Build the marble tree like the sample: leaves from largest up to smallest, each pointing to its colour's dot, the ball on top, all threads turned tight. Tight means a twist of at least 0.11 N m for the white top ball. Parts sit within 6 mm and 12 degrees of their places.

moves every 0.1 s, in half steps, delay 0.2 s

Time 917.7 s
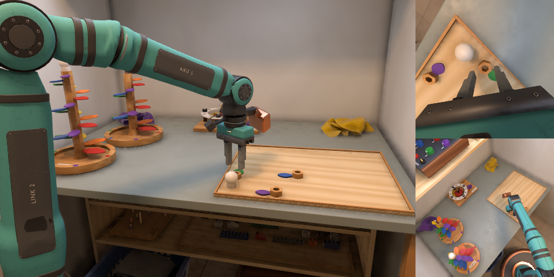C518 R517601491499600500433499574042

R498538502500500498500
R498522500
R498508498500500498488
hold
hold
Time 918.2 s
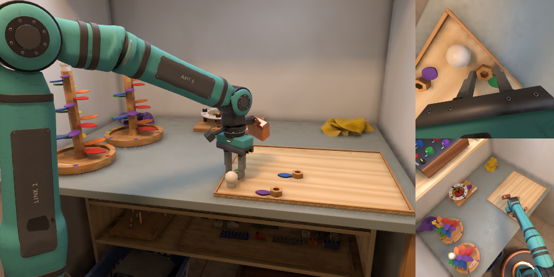C518 R517609491500600500432500574042

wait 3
R493474505
R487448514
R471416531500494500500
R455396546500488500500
R439384565500480500500
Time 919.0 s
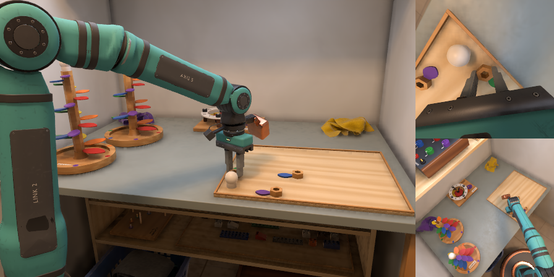C518 R516606492501600500432500574032

R428380577500474500500
R422382587500466500500
R417386592500462502500
R414388596500458502500
R411392597502456502500
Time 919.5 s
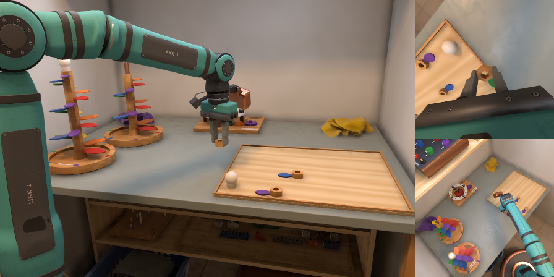C518 R505584505501600500422501563032

R409396601502454500500
R406400603502452500500
R404404604500450500500
R403408606500448502500
R403410608500446502500
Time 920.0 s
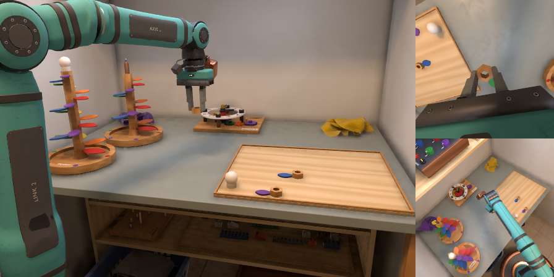C518 R487562525501600500407501536032

R403412608502446502500
R403416610502446502500
R400420611502446502500
R398424613500446500500
R397428615500446500500
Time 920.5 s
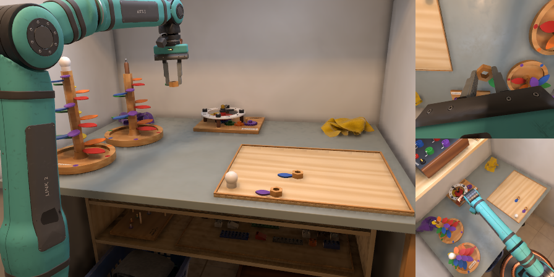C518 R467544547501600500400501498032

R395432616500448500500
R395438618500450502500
R394444620500454502500
R394450622500456502500
R391458624502458502500
